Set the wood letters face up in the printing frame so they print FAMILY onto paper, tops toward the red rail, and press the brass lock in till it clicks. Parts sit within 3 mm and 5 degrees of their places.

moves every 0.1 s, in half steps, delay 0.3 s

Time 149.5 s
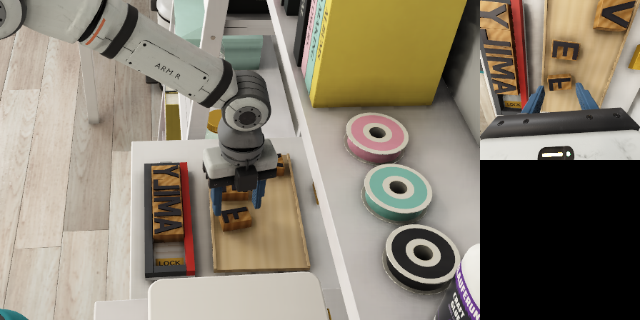C544 R514712443500600500596500527058e434607435

R500522500
R500524500
R498520499
R498514499501500498481
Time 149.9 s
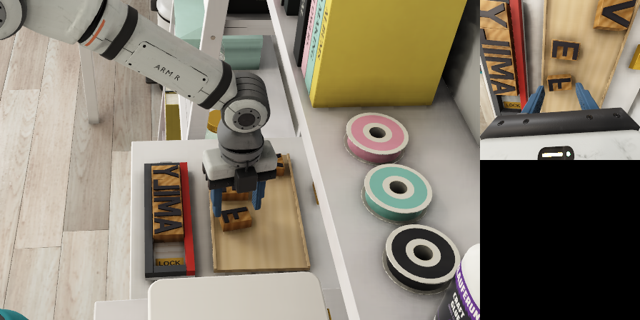C544 R514714443500600500596500527058e434608435

R500508500
R500504500500500500500
hold
hold
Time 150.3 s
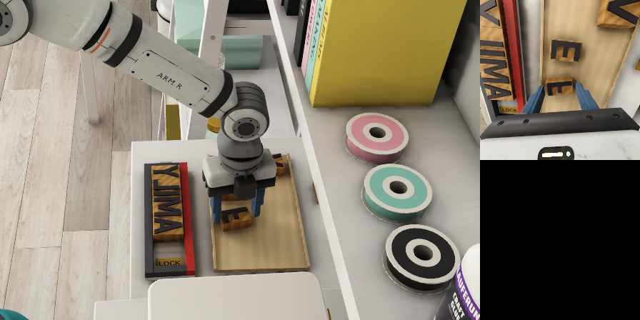C544 R514718443500600500596500526056e436610435

hold
R500486500
R498470499500504500500
R491456496500518500500
R483458490500538500500
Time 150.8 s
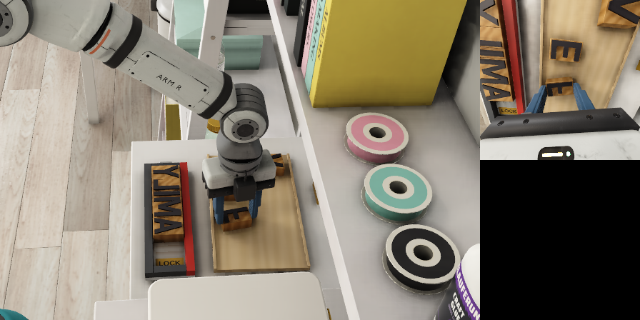C544 R514718443500600500596500526049e436610435

R474472484502564501500
R471488482502586501500
R468498483502596501500
R472500485500596500500
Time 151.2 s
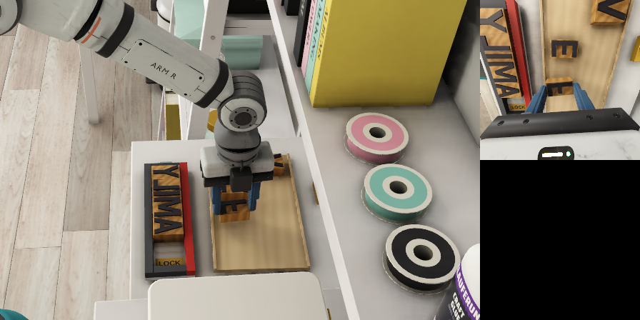C544 R513711442500600500599500514049e432606434

R474498484500596500500
R476498485502596501500
R476500485502596501500
R475500487502596501500
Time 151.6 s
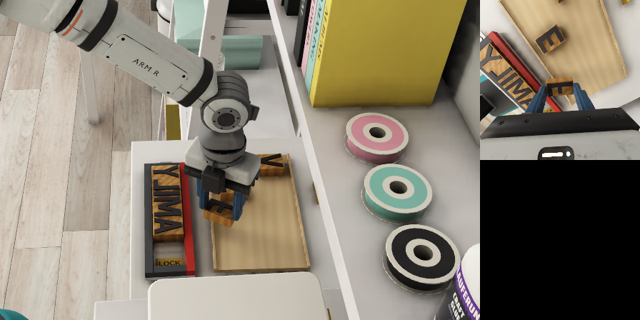C544 R507710439500600500588500453049e428601433

R475500487502596501500
R477500488502596501500
R477500488502598501500
R477500488502598501500
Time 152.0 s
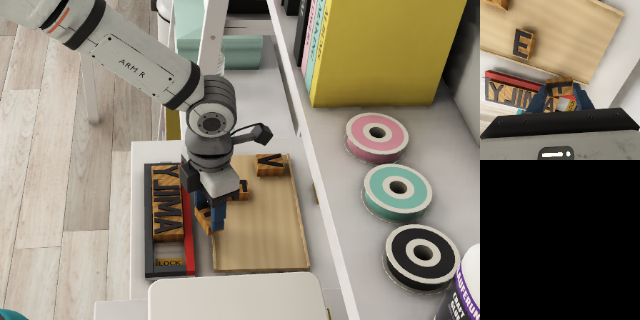C544 R502710436500600500540500408049e425598431

R476500485500596500500
R476500485500596500500
R474500484502596501500
R472502483502596501500
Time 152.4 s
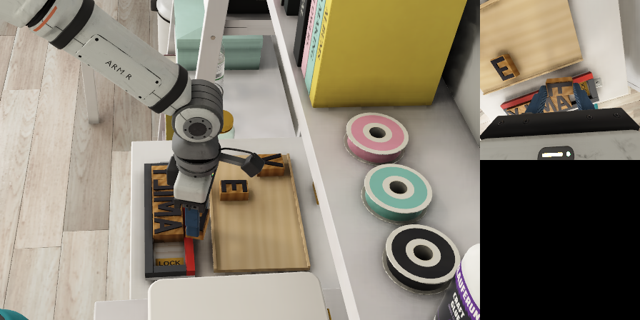C544 R497710433500600500473500404049e423595430

R472502483502592501500
R472502485500582500500
R473502486500566500500
R479502488500548500500
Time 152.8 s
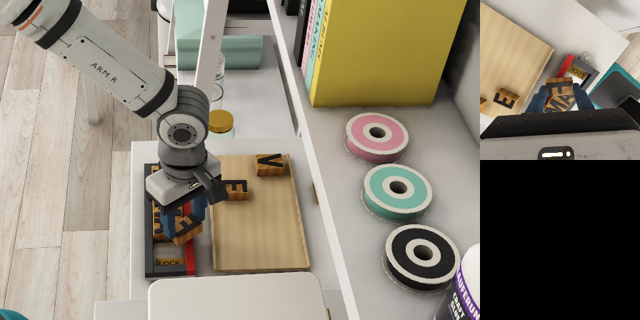C544 R492710430500600500419500441049e420593428

R488500492500526500500
hold
hold
R500500500500500500500
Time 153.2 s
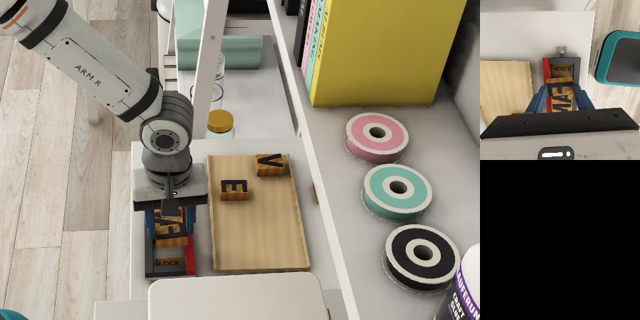C544 R487711427500600500401500486049e417591427

hold
R499504502
R498510504
R498516504502500501500
R500518500
R501518498
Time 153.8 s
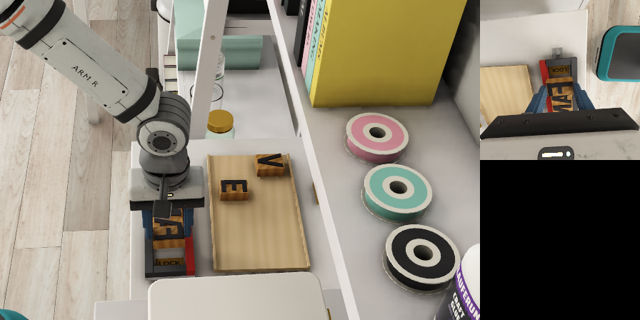C544 R486711427500600500401500490049e417590427

R500520500
R499518502
R501516503
R501510503
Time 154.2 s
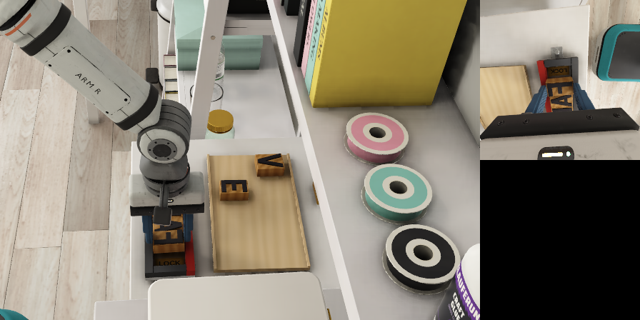C544 R486714427499600501401500490049e419592427

R500504504
R499502506
R500502504500500500500
R499502502
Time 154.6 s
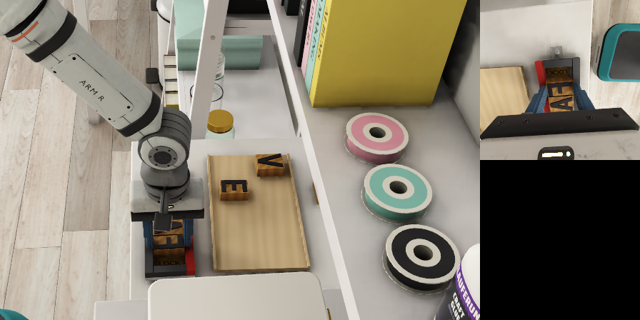C544 R486718427499600500401499490049e420593427

hold
hold
R499502502500500500514
R499502502500500500507
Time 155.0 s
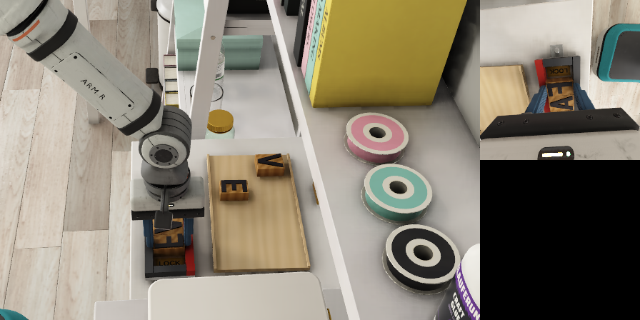C544 R486718428499600500401499490049e421594428

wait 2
R500492500
R500480500
R516468507496488498500
R549462522490470498500
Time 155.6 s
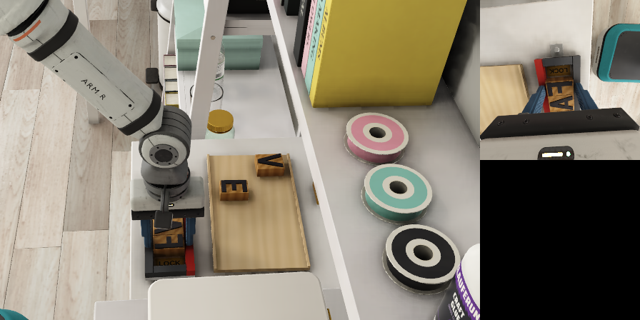C544 R486718428499600500401499490056e421594428

R581470539482446496475
R605484549475424491500
R610496552473410486500
R610498554474404480500
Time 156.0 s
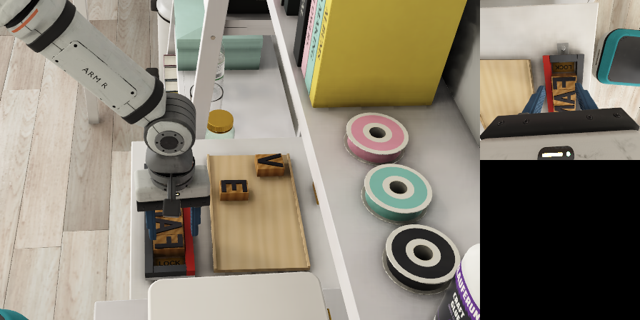C544 R490713430500600497402500481056e420593429

R606498552478404475500
R606494552482404472500
R603496553487406470500
R600496556492410470500
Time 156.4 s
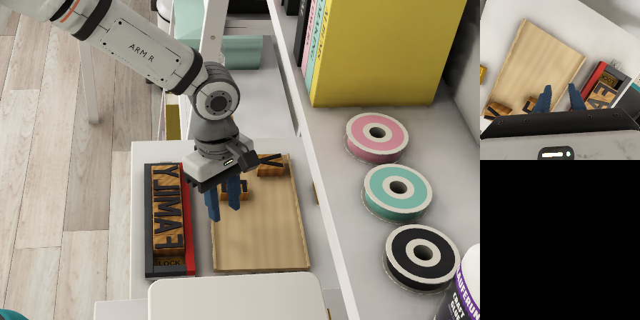C544 R512711440514598485429499430031e427601438

R596496554496418470500
R593496553501426474500
R589496551502434477500
R576498545505448480500
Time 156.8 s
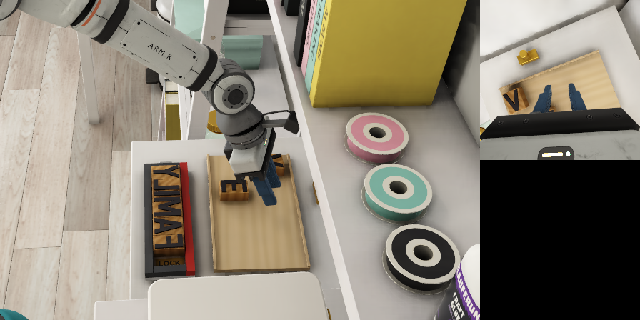C544 R533710451540591494486500401031e432606441

R561500536505464485500
R537500521504480491500
R516498509
R502498501
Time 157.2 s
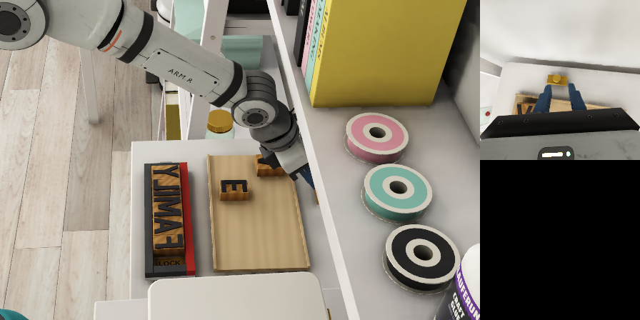C544 R550710462551584517532499405031e439616440

hold
R501500498500500500500
hold
hold
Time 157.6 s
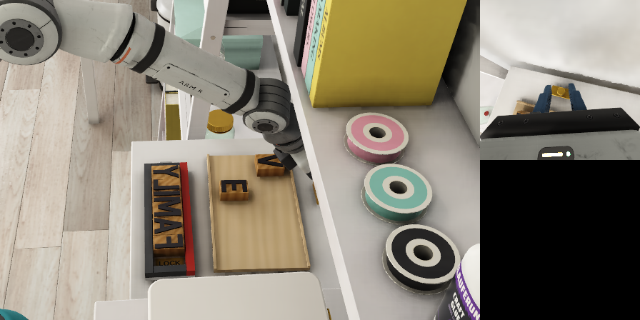C544 R555710465553582523540500408031e442620439

R502508501
R502516501500502500500
R502524501
R502526501
R502524501
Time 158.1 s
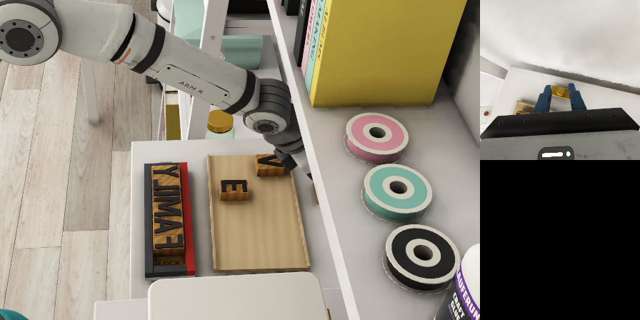C544 R555711465553582523540500408031e442620439

R502518501500502500476
R500508500
R498502499500500500500
R498500499
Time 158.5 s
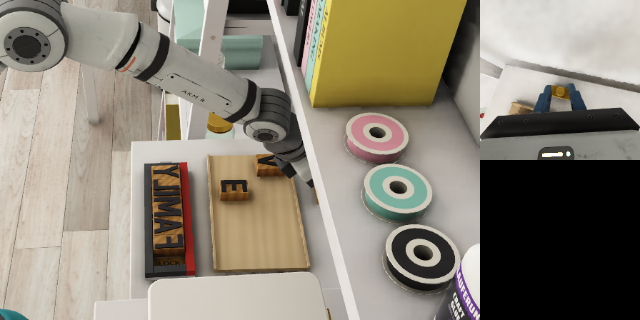C544 R555716465553582522539500408031e444623440

hold
R500500500
hold
hold
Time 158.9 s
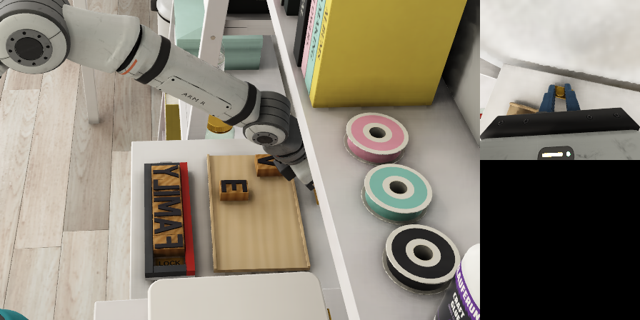C544 R555717465553582522539500408017e444623440

R500486500
R500472500
R498454499500502500500
R490446493500508500500
R461454474500524500500
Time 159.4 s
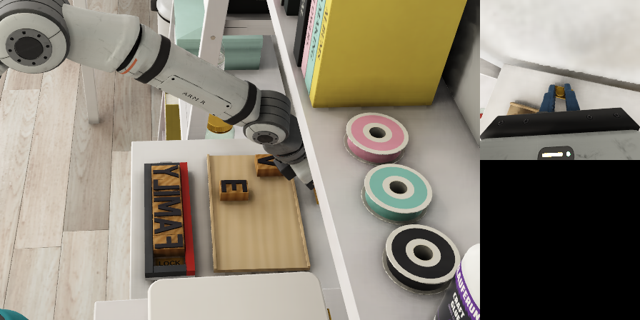C544 R556716465553582522539500408016e444623440

R430470451500542500500
R419484446502548501500
R430494451502546501500
R438500457500544500500
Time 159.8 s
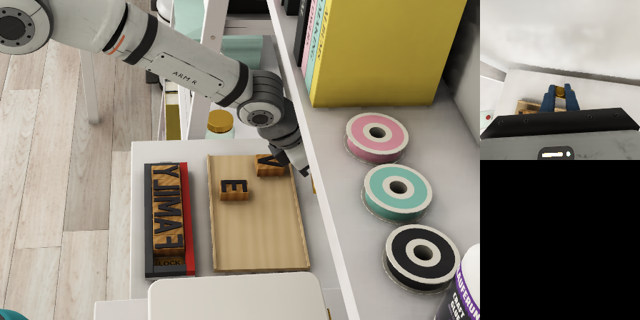C544 R551707461555582516529500404016e439616440

R438502457500544500500
R436498456500548500500
R435500453499552502500
R430500451500558500500
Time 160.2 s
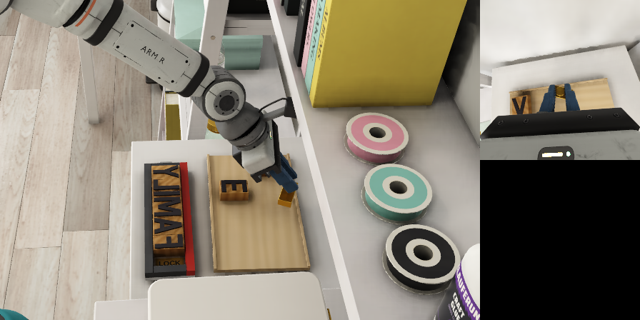C544 R537706451557582498497500400016e430603439

R415500444500566500500
R402500436500574500500
R393500430502578501500
R389500430502576501500
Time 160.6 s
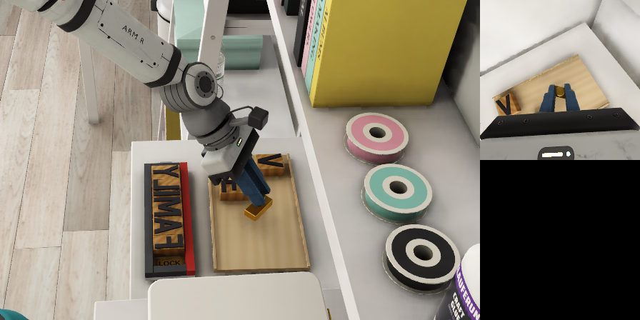C544 R523706442553582478461500408016e424597441

R388502432501568503500
R401502442499554502500
R422504454499538502500
R448504470499524502500
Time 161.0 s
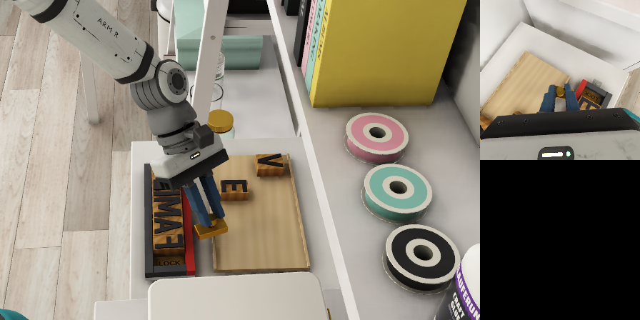C544 R502706428535582455421500439016e418592441

R476502485
hold
hold
hold
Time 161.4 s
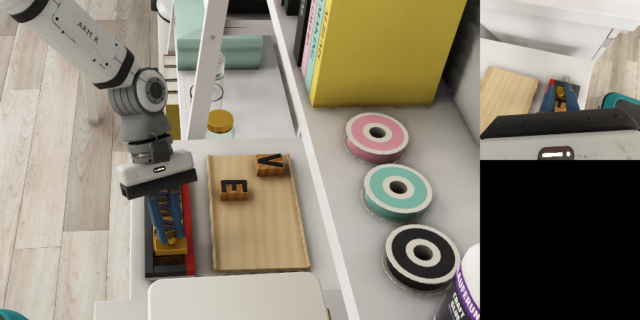C544 R488706420523582447409499460016e414589439

R498504499
R499510497
R499514497
R498514499
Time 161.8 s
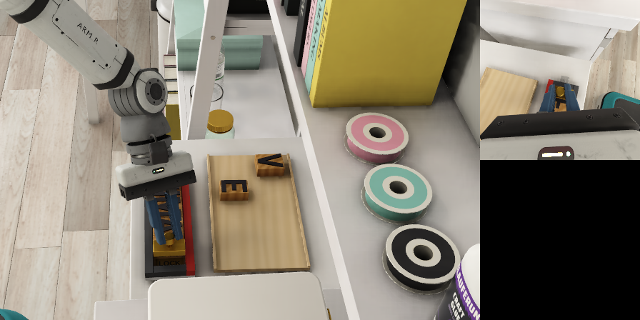C544 R488706419522582447408499460016e414589438

R499514502
R499514502
R499514502
R500514500
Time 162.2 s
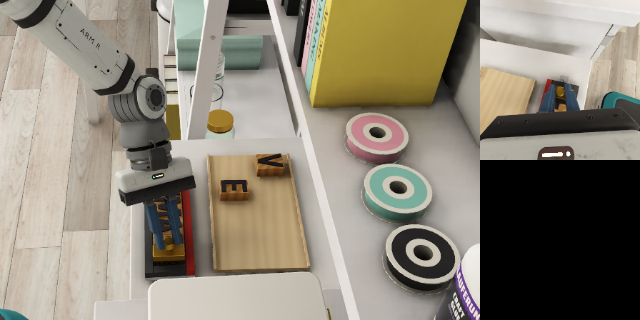C544 R488709419522582447408499460016e415590439

R500514500
R498514499
R498512499
R500512500
